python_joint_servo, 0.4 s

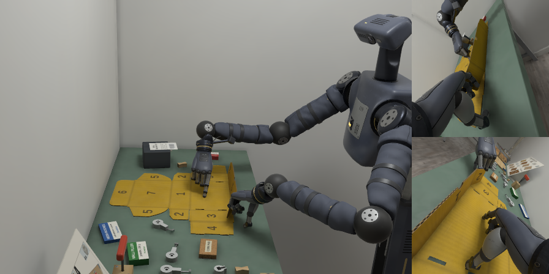R joints 46 11 -25 58 61 -85 -72, 612 -104 862, 3 1 -100, 5 100 1, 75, tips 14 -16 121, 15 105 124, 6 44 74, -10 40 66, -21 39 60. L joints 34 49 -56 111 51 -43 -16, 505 137 870, 30 0 -95, -44 89 -14, 40, tips 15 -9 116, 16 -84 117, 6 -44 74, -10 -40 67, -21 -39 59. Torso joints 738. Base. Camera 678 1526 1678, -3 -94 -35, -100 2 4
right.servo_j([0.809, 0.196, -0.438, 1.005, 1.064, -1.483, -1.258])
right.gripper.move(0.075)
right.move_thumb(0.014, -0.016, 0.121)
right.move_index(0.015, 0.105, 0.124)
right.move_middle(0.006, 0.044, 0.074)
right.move_ring(-0.010, 0.040, 0.066)
right.move_little(-0.021, 0.039, 0.060)
left.servo_j([0.594, 0.858, -0.969, 1.929, 0.885, -0.756, -0.280])
left.gripper.move(0.040)
left.move_thumb(0.015, -0.009, 0.116)
left.move_index(0.016, -0.084, 0.117)
left.move_middle(0.006, -0.044, 0.074)
left.move_ring(-0.010, -0.040, 0.067)
left.move_little(-0.021, -0.039, 0.059)
torso.move(0.738)
base.move(0.000, 0.000, 0.000)

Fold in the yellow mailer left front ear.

right.servo_j([0.798, 0.184, -0.445, 0.927, 1.064, -1.460, -1.312])
right.gripper.move(0.060)
right.move_thumb(0.019, -0.008, 0.123)
right.move_index(0.020, 0.091, 0.127)
right.move_little(-0.021, 0.038, 0.060)
left.servo_j([0.863, 0.660, -1.032, 1.599, 1.288, -0.998, -0.549])
left.gripper.move(0.041)
left.move_index(0.015, -0.084, 0.117)
left.move_little(-0.022, -0.039, 0.059)
torso.move(0.736)
